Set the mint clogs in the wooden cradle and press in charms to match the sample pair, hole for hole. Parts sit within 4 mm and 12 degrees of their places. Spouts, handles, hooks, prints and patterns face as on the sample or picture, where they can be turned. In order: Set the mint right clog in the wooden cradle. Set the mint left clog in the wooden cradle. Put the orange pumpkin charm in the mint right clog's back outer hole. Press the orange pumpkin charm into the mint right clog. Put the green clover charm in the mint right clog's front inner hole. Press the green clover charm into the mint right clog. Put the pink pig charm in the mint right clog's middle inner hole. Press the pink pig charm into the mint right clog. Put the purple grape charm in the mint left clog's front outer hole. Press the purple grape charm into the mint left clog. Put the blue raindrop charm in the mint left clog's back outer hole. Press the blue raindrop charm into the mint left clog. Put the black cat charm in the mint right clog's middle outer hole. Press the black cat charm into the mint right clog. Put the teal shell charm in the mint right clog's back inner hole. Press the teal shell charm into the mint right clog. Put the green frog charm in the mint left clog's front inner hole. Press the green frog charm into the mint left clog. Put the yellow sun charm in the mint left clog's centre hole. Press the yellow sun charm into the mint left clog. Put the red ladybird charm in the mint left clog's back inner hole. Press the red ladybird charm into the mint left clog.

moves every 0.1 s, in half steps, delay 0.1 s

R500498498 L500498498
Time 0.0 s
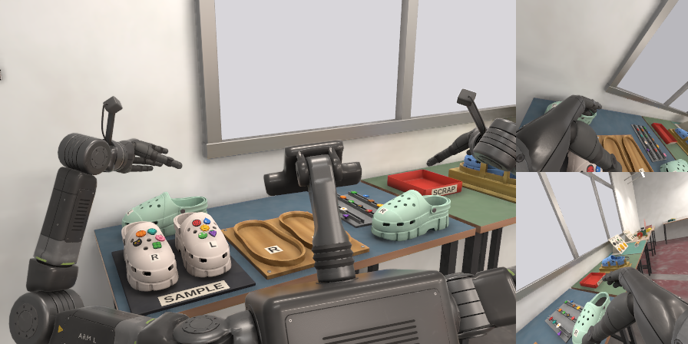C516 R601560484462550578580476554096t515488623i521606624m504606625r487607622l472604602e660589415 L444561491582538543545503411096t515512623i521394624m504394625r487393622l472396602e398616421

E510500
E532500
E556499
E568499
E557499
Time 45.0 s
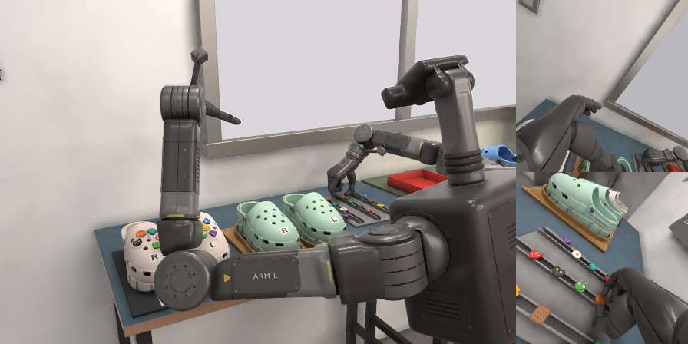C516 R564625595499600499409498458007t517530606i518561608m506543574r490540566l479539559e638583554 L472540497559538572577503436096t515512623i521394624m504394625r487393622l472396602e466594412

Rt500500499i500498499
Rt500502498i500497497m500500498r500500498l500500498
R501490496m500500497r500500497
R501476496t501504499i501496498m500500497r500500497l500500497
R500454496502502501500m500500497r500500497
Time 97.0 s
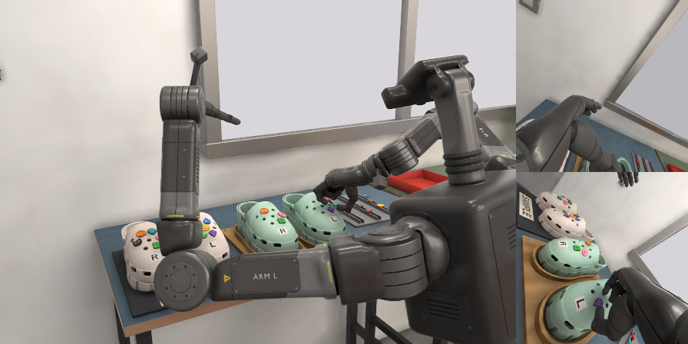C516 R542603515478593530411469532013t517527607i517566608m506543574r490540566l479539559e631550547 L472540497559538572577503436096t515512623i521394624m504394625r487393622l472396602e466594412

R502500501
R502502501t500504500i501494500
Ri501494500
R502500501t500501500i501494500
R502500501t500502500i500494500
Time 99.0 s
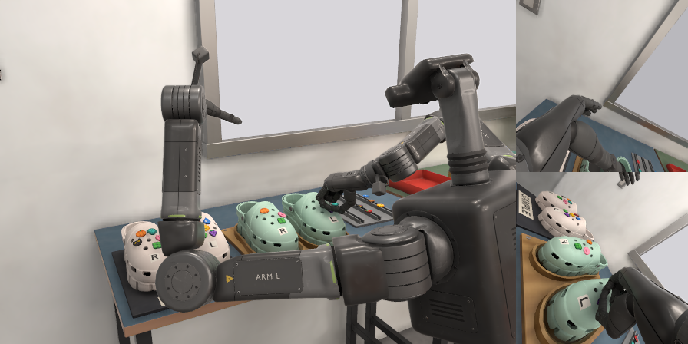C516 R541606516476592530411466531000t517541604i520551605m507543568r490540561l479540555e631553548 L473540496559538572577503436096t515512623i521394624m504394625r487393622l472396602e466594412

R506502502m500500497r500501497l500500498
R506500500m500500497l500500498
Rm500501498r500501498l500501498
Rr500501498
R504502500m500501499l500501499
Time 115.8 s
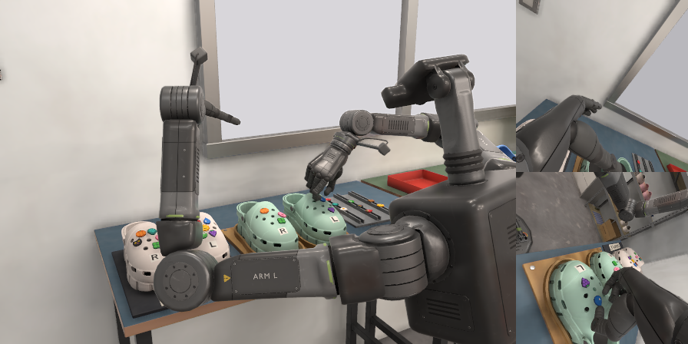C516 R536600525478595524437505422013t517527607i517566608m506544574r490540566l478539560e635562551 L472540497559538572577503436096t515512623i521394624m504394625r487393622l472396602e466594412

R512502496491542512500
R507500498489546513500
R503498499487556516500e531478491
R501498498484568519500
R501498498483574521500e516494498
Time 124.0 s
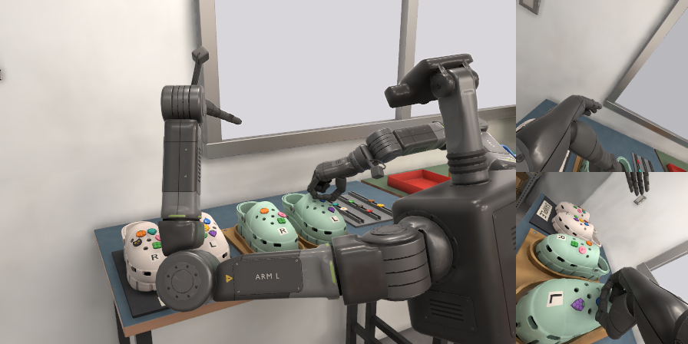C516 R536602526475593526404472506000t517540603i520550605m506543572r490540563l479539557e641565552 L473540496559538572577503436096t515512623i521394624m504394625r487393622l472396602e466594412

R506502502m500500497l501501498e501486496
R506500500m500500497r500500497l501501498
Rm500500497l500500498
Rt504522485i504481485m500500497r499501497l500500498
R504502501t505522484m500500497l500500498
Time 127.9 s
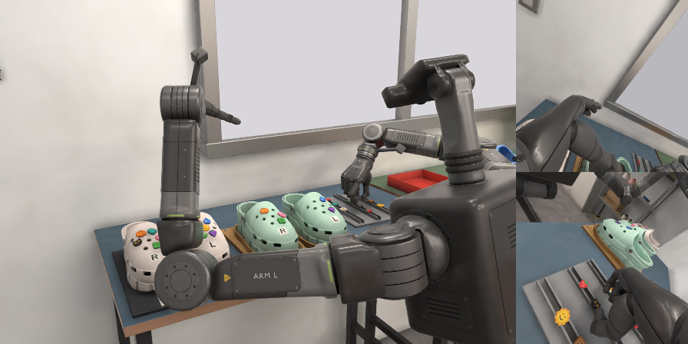C516 R573622572499600499432498426017t517524606i517570607m506544575r490540566l479539559e652580552 L472540497559538572577503436096t515512623i521394624m504394625r487393622l472396602e466594412

R503520499
R503512499
R501504498
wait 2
Rt500505500i500495500
hold
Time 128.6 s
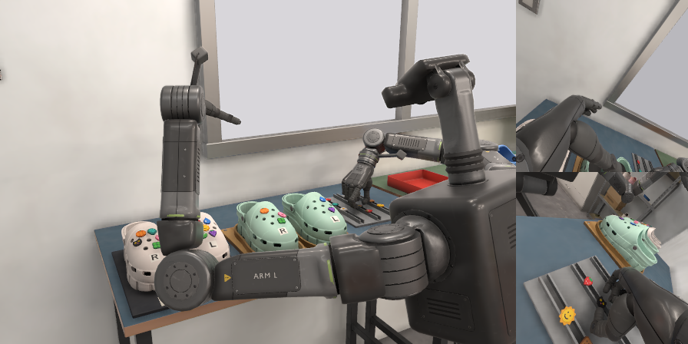C516 R574626572498600499432498427017t517524606i517570607m506544575r490540566l479539559e653582552 L472540497559538572577503436096t515512623i521394624m504394625r487393622l472396602e466594412

Ri500495500
Ri500495500
Rt500501500i501495500
Rt500502500i501495500
Rt500503500i500495500
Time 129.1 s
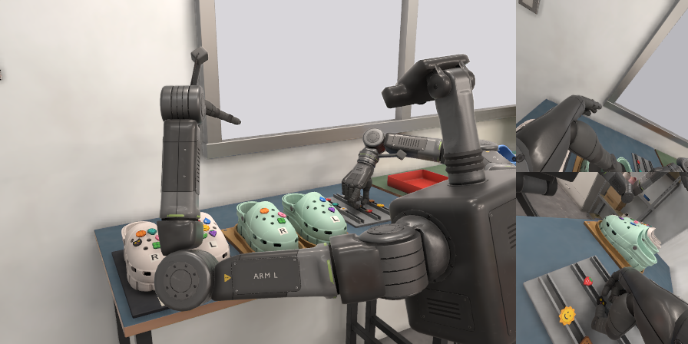C516 R574626572498600499432498427008t517530606i518562608m506543575r490540566l479539559e653582552 L472540497559538572577503436096t515512623i521394624m504394625r487393622l472396602e466594412

Rt500501499i500499499m500500499
Rt500502499i500498498m500500497r500501498l500501498
Rr500500497l500500497
Rt501503499i501497499m500500497r500500497l501500497
Rt500502499m500500497r500500497l500501498
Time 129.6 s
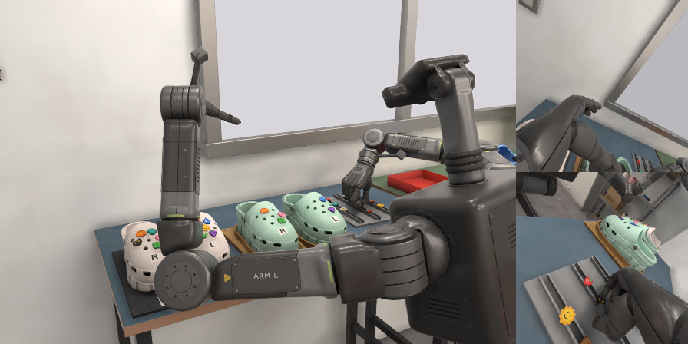C516 R574626572498600499432498427006t517531606i518560607m506544572r490540564l479539557e653582552 L472540497559538572577503436096t515512623i521394624m504394625r487393622l472396602e466594412

Rm500500497
Rt500501499m500500497r500501498l500501499
hold
hold
Re497512501
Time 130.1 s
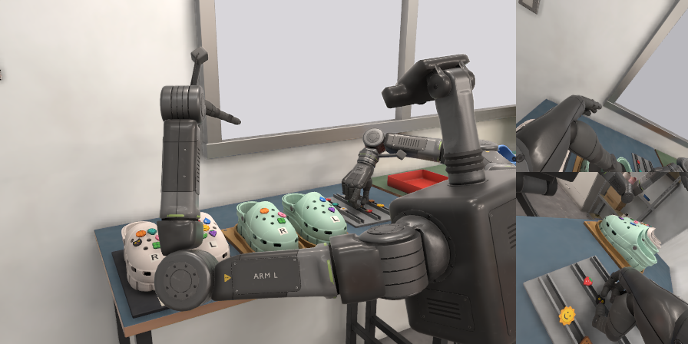C516 R574626572498600499432498427005t518532606i519560608m506544568r490541560l479540555e653582552 L472540497559538572577503436096t515512623i521394624m504394625r487393622l472396602e466594412

Re495524502
Re496534500
Re494536500
Re492540499
Re489538500
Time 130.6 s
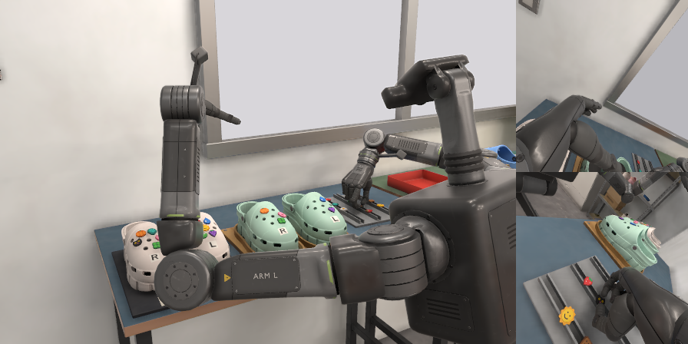C516 R574626572498600499432498427005t518532606i519560608m506544567r490541560l479540555e652587552 L472540497559538572577503436096t515512623i521394624m504394625r487393622l472396602e466594412

R501492498e489528500
R501478498e491510501
R499458497502502501500
R498436495502506501500
R487420484504512501500
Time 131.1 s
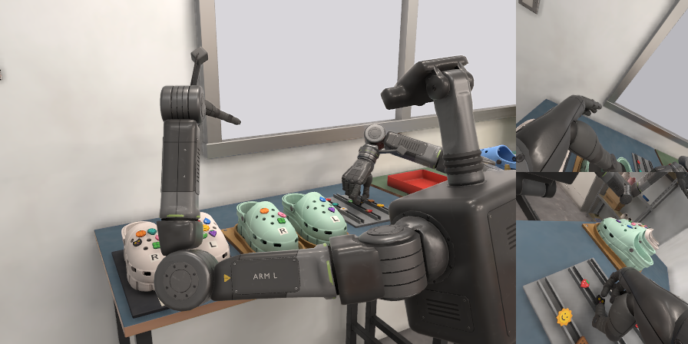C516 R573621572498600499432498427005t518532606i519560608m506544567r490541560l479540555e651592553 L472540497559538572577503436096t515512623i521394624m504394625r487393622l472396602e466594412

R470410467507522503500
R452412447511532504500
R438424433514538503500e496466500
R431442424513540505500e484466502
R424456419513540505500e475468503
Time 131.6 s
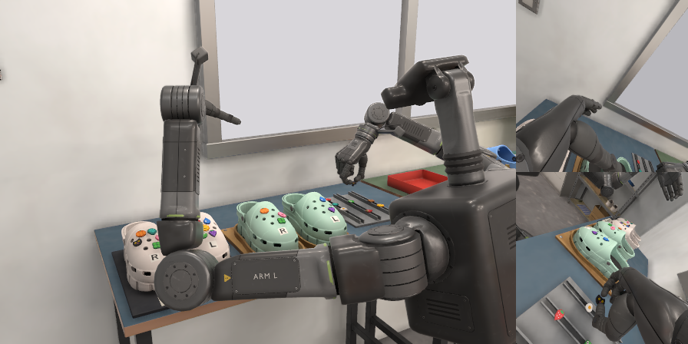C516 R563602562497600508417502444005t518532606i519560608m506544567r490541560l479540555e650585553 L472540497559538572577503436096t515512623i521394624m504394625r487393622l472396602e466594412

R422466418513542505500e466470504
R420472418513542505500
R420476418513542505500
R419482415512540507500
R419486415512542507500
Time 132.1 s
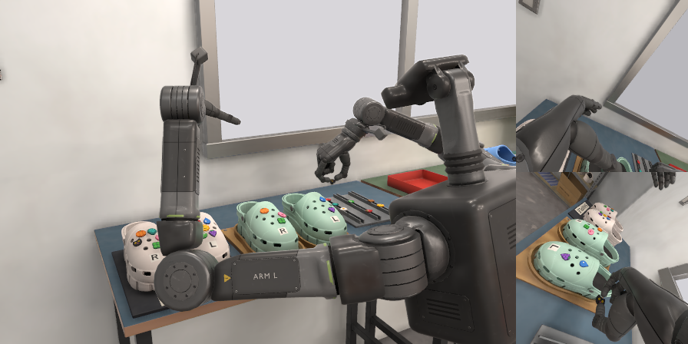C516 R544595544498598520403503475005t518532606i519560608m506544567r490541560l479540555e641576554 L472540497559538572577503436096t515512623i521394624m504394625r487393622l472396602e466594412

R419490415513542505500e398450486
R419490415513542505500
R419492415513540505500
R418494417513542505500
R421496420513542505500
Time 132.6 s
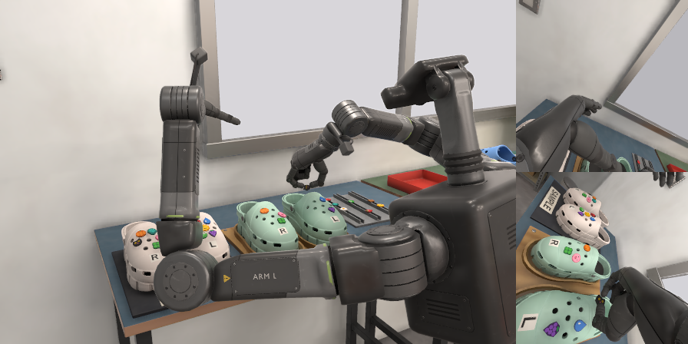C516 R525593524503595530400500509005t518532606i519560608m506544567r490541560l479540555e616565550 L472540497559538572577503436096t515512623i521394624m504394625r487393622l472396602e466594412

R423496423515542506500e373454423
R425498424515540506500r500501499l500500499e379460413
R426502424515540506500e386460400
R429508429513540505500t500502499i500496499m500501499e399462390
R436512439513540505500e409472387
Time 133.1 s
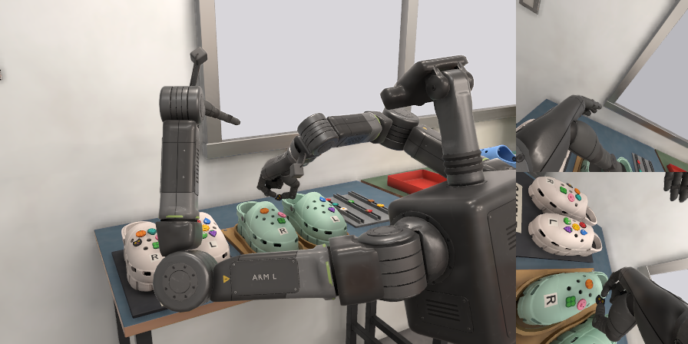C516 R506593506512591539409494541005t518532606i519560608m506544567r490542560l478540554e586555531 L472540497559538572577503436096t515512623i521394624m504394625r487393622l472396602e466594412

R448518452513536505500
R467526470511528504500
R484530492507520505500
R497524503503512503500
R503514503
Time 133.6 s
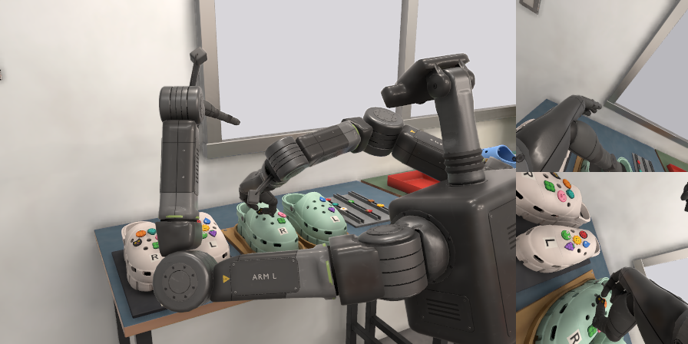C516 R496599499519588543422487562006t518532607i518560608m506545566r490542559l478540554e570553511 L472540497559538572577503436096t515512623i521394624m504394625r487393622l472396602e466594412

hold
hold
hold
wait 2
R504498501
R506496502
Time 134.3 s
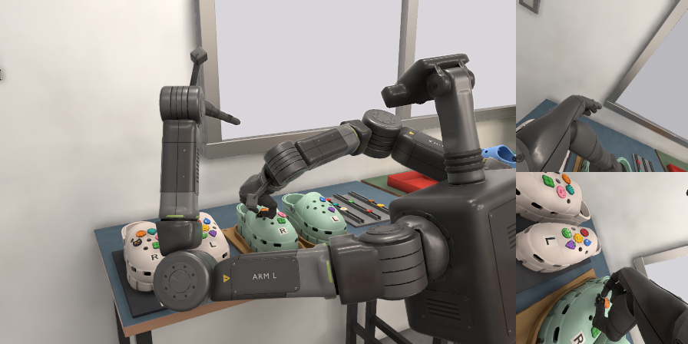C516 R496600499519588543423487562006t518532607i518560609m506545566r490542559l478540554e569554511 L472540497559538572577503436096t515512623i521394624m504394625r487393622l472396602e466593412

hold
hold
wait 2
Re496510500
Re492526505
Re490538509
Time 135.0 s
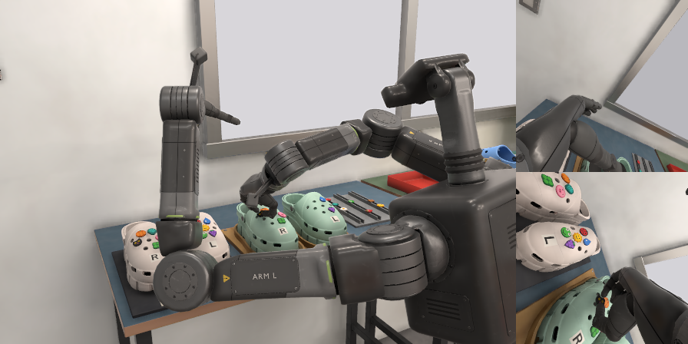C516 R497600499519588543423487562006t518532607i518560609m506545566r490542559l478540554e570554512 L472540497559538572577503436096t515512623i521394624m504394625r487393622l472396602e466594412

R504500501501506503500
R506500502504514506500e494502489
R506504500505520508500
R506502502506522511500
R505502504506522511500
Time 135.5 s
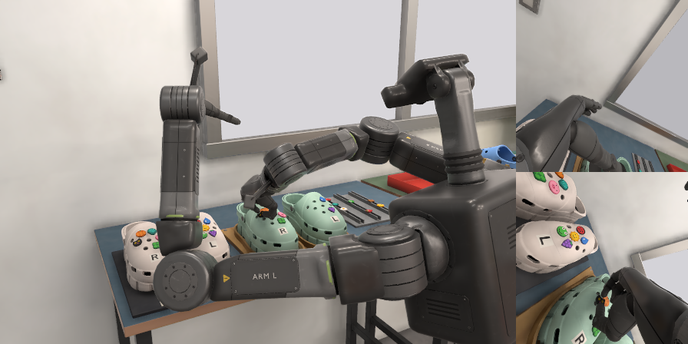C516 R497600499520588543428483567006t518532607i518560609m506545566r490542559l478540554e568558511 L472540497559538572577503436096t515512623i521394624m504394625r487393622l472396602e466593412

R507502505506524511500e486518486
R505504504505522510500e485530490
R505504504503516508500
R505506504502508505500
R507510505501504503500e498504499
